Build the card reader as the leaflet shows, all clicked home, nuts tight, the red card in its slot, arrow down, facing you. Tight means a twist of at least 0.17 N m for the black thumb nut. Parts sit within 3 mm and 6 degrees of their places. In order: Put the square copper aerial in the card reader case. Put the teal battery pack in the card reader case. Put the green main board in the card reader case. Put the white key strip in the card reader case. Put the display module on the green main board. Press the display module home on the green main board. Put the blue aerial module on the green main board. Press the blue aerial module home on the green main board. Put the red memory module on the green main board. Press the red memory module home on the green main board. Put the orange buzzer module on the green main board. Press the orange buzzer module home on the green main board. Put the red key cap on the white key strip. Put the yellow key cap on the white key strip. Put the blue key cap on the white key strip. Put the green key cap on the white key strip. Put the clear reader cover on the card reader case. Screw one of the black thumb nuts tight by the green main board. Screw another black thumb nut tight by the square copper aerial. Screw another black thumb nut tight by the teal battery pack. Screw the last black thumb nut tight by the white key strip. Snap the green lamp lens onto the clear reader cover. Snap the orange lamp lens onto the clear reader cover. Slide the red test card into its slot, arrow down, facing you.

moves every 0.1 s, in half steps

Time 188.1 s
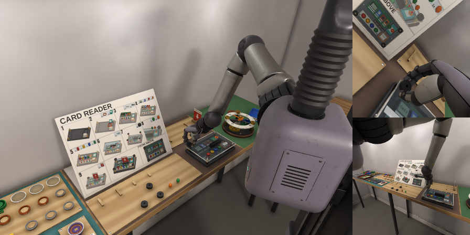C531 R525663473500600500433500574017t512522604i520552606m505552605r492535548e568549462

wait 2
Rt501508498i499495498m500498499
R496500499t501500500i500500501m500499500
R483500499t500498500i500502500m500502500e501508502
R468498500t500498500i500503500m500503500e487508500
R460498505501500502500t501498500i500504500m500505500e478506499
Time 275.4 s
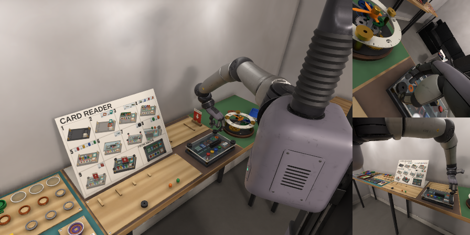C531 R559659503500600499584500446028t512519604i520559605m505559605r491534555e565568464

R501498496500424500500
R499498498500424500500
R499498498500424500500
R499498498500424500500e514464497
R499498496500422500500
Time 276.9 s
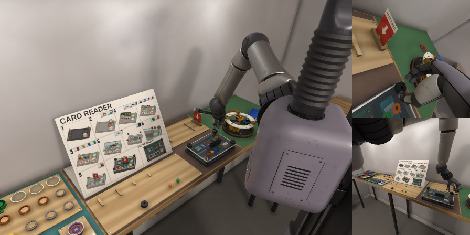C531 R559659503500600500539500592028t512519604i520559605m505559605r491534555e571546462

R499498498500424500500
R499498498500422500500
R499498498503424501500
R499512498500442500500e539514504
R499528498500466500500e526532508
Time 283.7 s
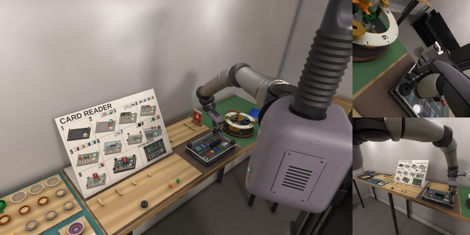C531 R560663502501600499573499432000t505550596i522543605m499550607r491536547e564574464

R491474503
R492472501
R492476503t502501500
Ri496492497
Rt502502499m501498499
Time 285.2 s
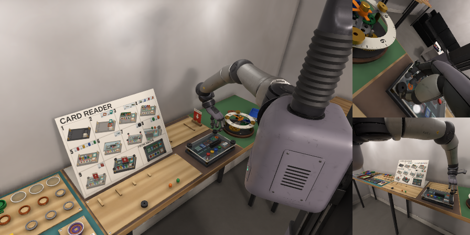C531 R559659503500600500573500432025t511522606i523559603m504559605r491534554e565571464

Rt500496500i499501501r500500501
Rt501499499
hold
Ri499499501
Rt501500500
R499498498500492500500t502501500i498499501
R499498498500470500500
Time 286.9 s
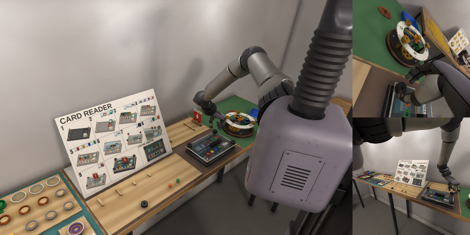C531 R559659503501600500595499531028t513519605i520560605m505560605r491534555e574558464

R499498496501426502500
R499498498501426502500
R499498498500424500500
R501498497500424500500
R499498498500424500500
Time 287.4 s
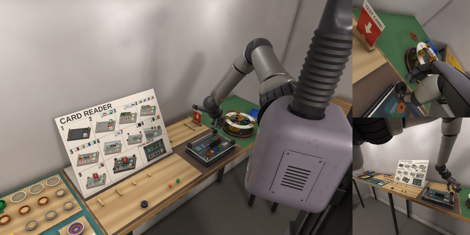C531 R559659503500600500567500574028t513519605i520560605m505560605r491534555e575550463

R501498497500424500500
R499498498500424500500
R499498498500424500500
R499498496500424500500
R499498498500424500500
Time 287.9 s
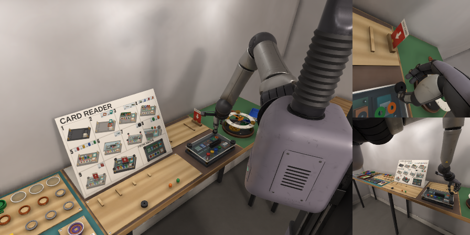C531 R559659503500600500516500599028t513519605i520560605m505560605r491534555e578546462

R499504498500432500500e525502500
R501518497500454500500e512516504
R501528497e501528508
R499524498
hold
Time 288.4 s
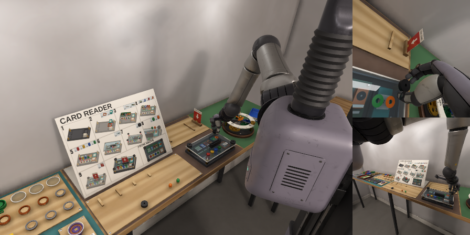C531 R559663503500600500479500598028t513519605i520560605m505560605r491534555e581549462

hold
hold
Rt500503499i500499500m501499500
Rt500507499i500495500m501495500
Rm500495500
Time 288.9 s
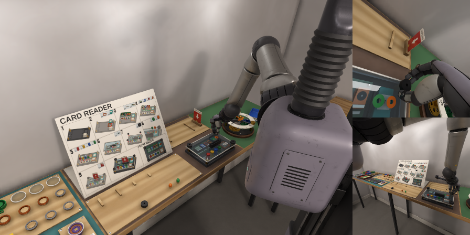C531 R559663503500600500479500598024t513522604i520559605m506558605r491534555e581549462

Ri500495500m500495500
Rt500498500i500499500m500495500
Rt499500500i500499500m500499500
Rt501511497i499494498m500496498r500500499
Rt502520494i499490497m499493496r500500497
Rt501515496i499493498m499494498
R497498499502512499500t501516495i499492498m500494498
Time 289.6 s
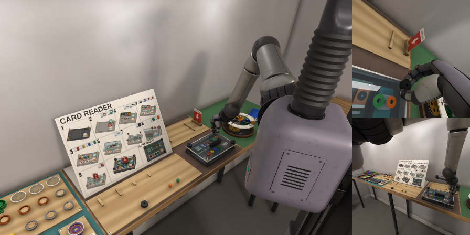C531 R559663503500600500479500598017t513524604i520555605m505553605r491534553e581549462

R497498499502528499500t501517494i499491497m500494497r500500498
R497498499500542500500t502518494i499490497m500493497r500500498
R497498499500548500500t503520493i498489497m500492497r500500498
R499498498500550500500r500500498
R500498500500550500500t505523492i498488497m500491497r500501498e473504501
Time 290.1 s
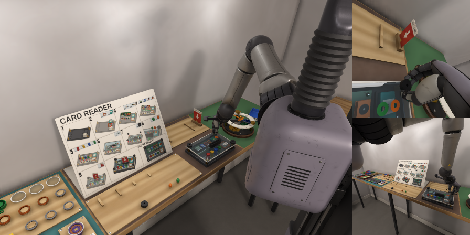C531 R559663503500600500507500600016t510525604i520554605m505553605r491534550e574549463

R500498500500550500500t507524491i498488496m499490496r500501498
R499498498500548500500r500501498
R499498498500548500500t510524490r500501498
R499498498500550500500t511524490
R499498498500550500500
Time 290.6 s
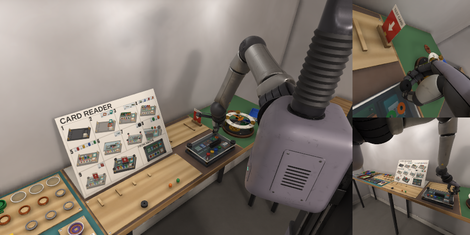C531 R559663503500600500542500591014t506526603i520552605m505552605r491536547e569550463

R499498498500550500500t514524491m500490495
R498498501500542500500
R498498501500532500500t515523491i497487495m500492496
R496498501500522500500
R492496503500518500500t515522491i497486495m500496499
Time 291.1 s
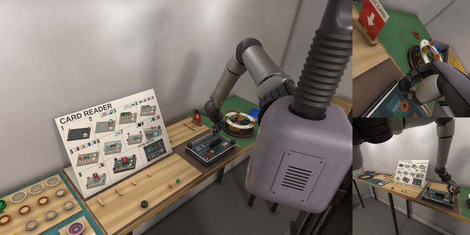C531 R560664502500600500566500575010t507528603i520553605m505548603r491536547e567552463

R493496504500516500500
R493496504502516499500t516522490
R493498504502524499500
R491498505502534499500
R492496507501536502500
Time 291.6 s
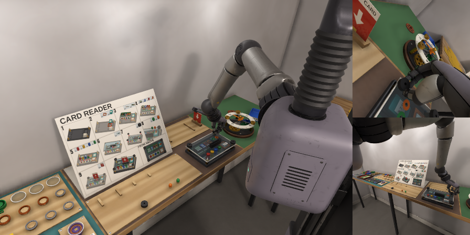C531 R560664502501600500578499563008t507529603i519553605m505547603r491536547e566554463

R492496507501530502500t517521491
R492496507501522502500t508521492m500493497
R492496507502518499500
R492496507502516499500
R492496507501516502500t510520492i498485495
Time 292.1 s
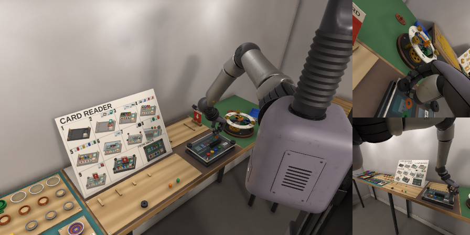C531 R560664502502600500588499547004t504533602i519553605m505545603r491536547e566556464

R492496507501524502500
R492496507501534502500
R490496508503544501500
R490496508503546501500m499493497
R490496508503548501500
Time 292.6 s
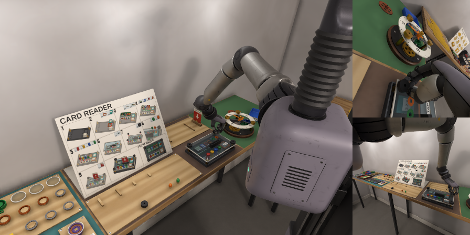C531 R560664502501600500596499526000t503536601i519550605m505545603r491536547e566559464

R492496507501548502500i499487496
R492496507500548500500t512515494
R492496509502548499500i498487496m500493497
R492498507503548501500i497487495m500492496
R492498507503550501500t512512496i497487495m500491496
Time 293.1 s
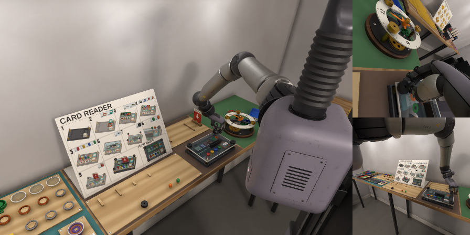C531 R560663502502600499599498490000t502542598i520548605m504545604r491536547e564565464

R492498507501550502500i497487495m500490495
R492498507501548502500i497487495
R492498507503548501500t512510496i497487495m499488494
R492498507502548499500t512510496
R492498507502550499500
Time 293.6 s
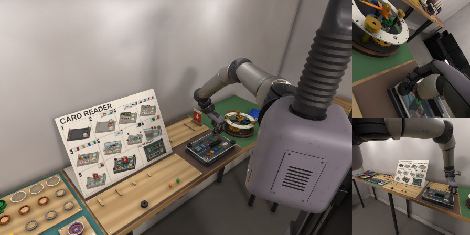C531 R560663502501600499587498451000t502545598i520546605m505547605r491536547e563571464

R489498506503548501500i498488495m499487494
R489498506503538501500
hold
hold
hold
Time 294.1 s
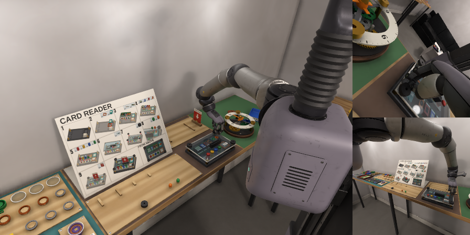C531 R560663502501600498573498432000t502547597i521544604m506548606r491536547e563575463

R490488508
R492480507
R492472507
R491472503t511508497m498483492
R492478501m497482491r500501500
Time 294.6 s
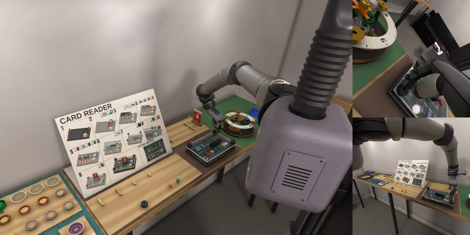C531 R559660503501600499573499432000t508547598i519538602m505550608r491536547e564572464

hold
hold
hold
Rt501508496i499498500
hold
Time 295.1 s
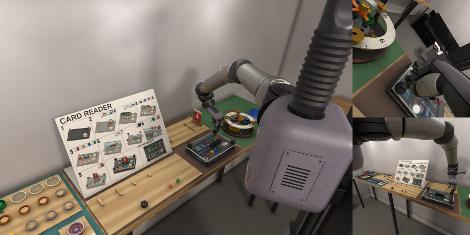C531 R559659503501600499573499432000t515548599i519536601m507545606r491537547e565571464

Rt500507495m497488493
Rt498497500i501505503m498495496r500499502
Rt497481504i503516505m499507499r500497505
Rt498472505i504521504m500514500r500499506
Rt497473505m500513501r500498506
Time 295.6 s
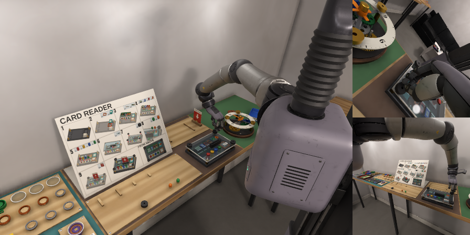C531 R559659503501600499573499432000t512539600i521545605m505551605r491534551e565571464

Rt499480504i502514502
Rt500492501i499506500m500503500
Rr500500501
Ri498501499
Rt501499501
R499498498500492500500
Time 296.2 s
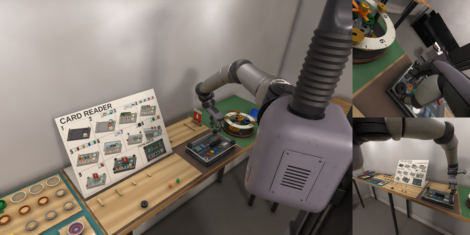C531 R559659503501600499573499432028t511519604i521559606m505559606r491534555e565571464

R499498498500470500500t501500501
R499498498500446500500i499500500
R499498498500430500500
R499498498500424500500
R499496498500424500500
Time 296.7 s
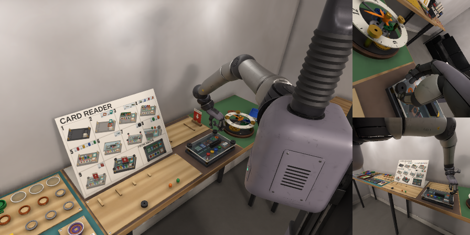C531 R559659503501600499591499458028t512519605i520559606m505559606r491534555e566566464

R499498498500424500500
R499498498500424500500
R499498498500424500500e518466498
R499498496501424502500
R501498496500424500500
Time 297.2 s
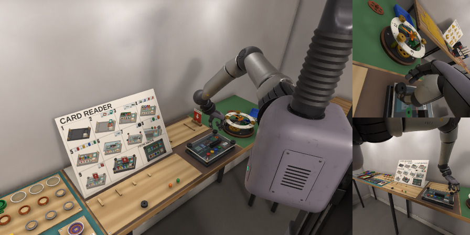C531 R559659503501600500598499520028t512519605i520559606m505560606r491534555e571558464

R501498496500424500500
R499498498500426500500
R499498498500426500500
R499498498500424500500
R499498498500424500500
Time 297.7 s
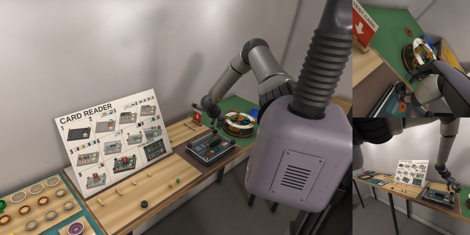C531 R559659503501600500571499570028t512519605i520559606m505560606r491534555e573551463

R499498498500424500500
R499498498500424500500
R501498497500424500500
R501498497501424502500
R499498498501424502500
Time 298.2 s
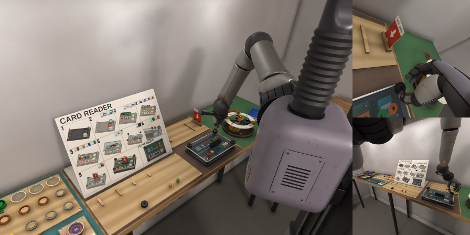C531 R559659503500600501522499598028t512519605i520559606m505560606r491534555e575546462

R499500498500424500500
R499504496500432500500e538506500
R499520496500454500500
R499530498
R499526498
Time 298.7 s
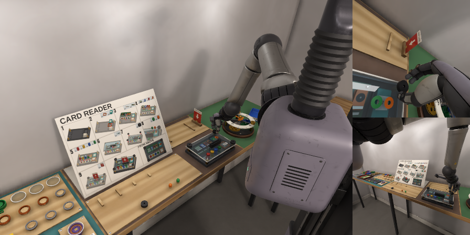C531 R559661503500600501480499598028t512519605i520559606m505560606r491534555e582548462

hold
hold
hold
Rt501506500i500494500m500494500
R500498500
Ri500493500m500494500
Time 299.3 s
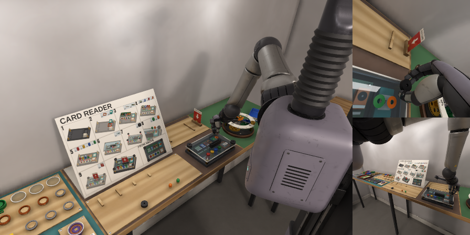C531 R559663503500600501479499598021t513522605i520556606m505556606r491534555e583550462

Rt500500499i500498500m500494500
Rt500507498i500495498m500496498
Rt501517494i499491496m500493496r500500498
Rt502523492i498488496m500491495
Rt502519494i498491497m500493496r500500497
R499496498502504499500m500493497
R499498498500520500500t501517495r500500498
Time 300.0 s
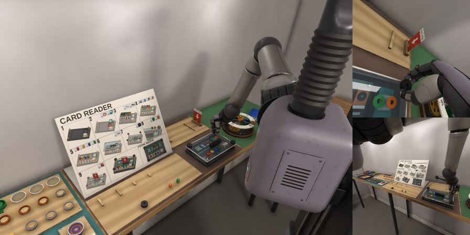C531 R559664503500600501480499598017t513524604i520554605m505553605r491534552e582550463

R499498498500534500500r500500498
R497496499500546500500
R499496498500548500500r500500498
R499498498500550500500
R499498498500550500500t506517494m499493497r500501498
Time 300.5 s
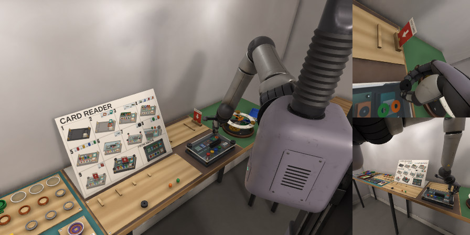C531 R559664503500600501507499600016t510524604i520554605m506553605r491534550e576550463

R499498498500550500500
R499498498500550500500t508518494r500501498e484508501
R499496498500550500500t509520493i498490497m499492497
R497496499500550500500t510522492i498488496m499491496r500501499
R497496499500550500500t512524491m499490495r500501499
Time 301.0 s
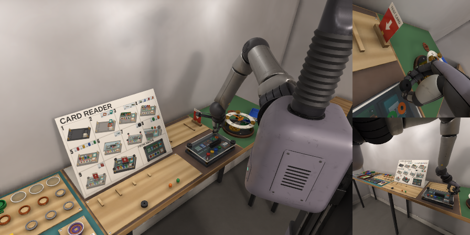C531 R559664503500600501546499589014t507525603i520553605m505552604r491535547e572551463

R497498499500546500500i498488496m500490496r500501499
R498496501500536500500t514523491m500492497
R498496501500526500500t515523491i497487495
R498496501500520500500
R494496502501516502500t516522491i497486495m500496498
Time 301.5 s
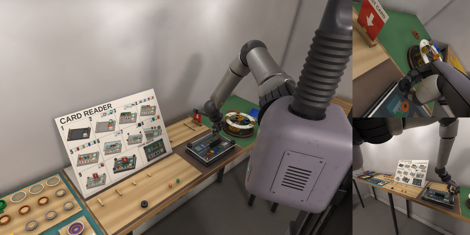C531 R560664502500600501567499574010t507528603i520553605m504548603r491536547e571553464

R493496504500516500500
R493496504501520502500
R493496504501530502500
R493496504501540502500t517522491i498485495
R492496507500546500500
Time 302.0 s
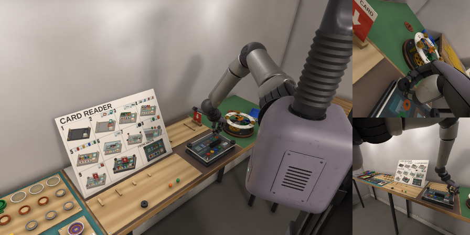C531 R560664502500600500578500563009t507528603i520553605m504547603r491536547e571556464

R492496507502548499500i497485494m501499500
R492496507503550501500t508522491i497485495m500494498
R492496509503546501500
R492496509501538502500
R494496506501526502500
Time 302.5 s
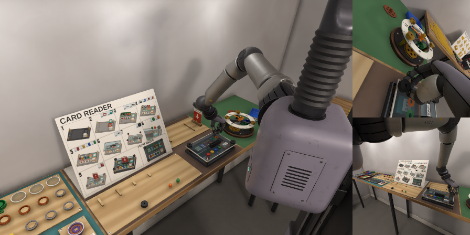C531 R560664502501600500596499530000t503536600i521551605m504545603r491536547e570560464

R493496504501520502500t512516494i497486495m500493497
R493496504501516502500
R491496505500516500500i496486495
R493498504500518500500t512515494m501492496
R493498504502528499500
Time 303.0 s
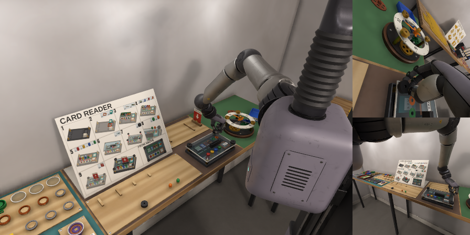C531 R560663502501600500599499517000t502538600i521550605m504545603r491536547e569562465

R491498505503538501500
R490498508503546501500t512515494i497485494m499491496
R490498508501548502500
R489498506501548502500t511509497m498490496
R489498506501548502500i498487495
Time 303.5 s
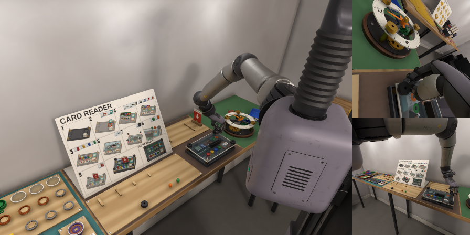C531 R560663502501600500599499486000t503544598i519546605m506546604r491536547e567566465

R489498506503550501500
R489498504503550501500t512509497m500488494
R487498504503550501500m500487493
R487498506501548502500i497489495m499486493
R489496506501548502500t511508497i497488495
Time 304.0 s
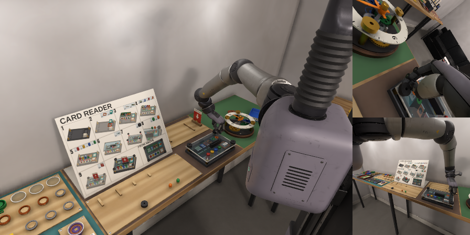C531 R560664502501600500587499451000t503548597i520544605m508547605r491536547e565571464

R489496506503548501500
R489496506503550501500
R489496506503544501500t511505498
R487498506503530501500
hold
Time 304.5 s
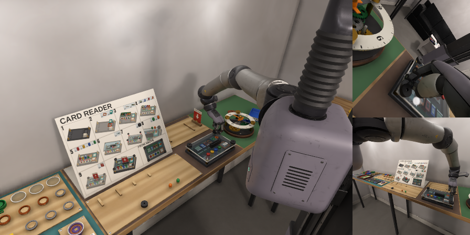C531 R560664502500600499564499423000t504551596i521541604m509548606r491536547e564577464

hold
hold
R487488504
R489480504t510503499m495484492
R489474504m495483492
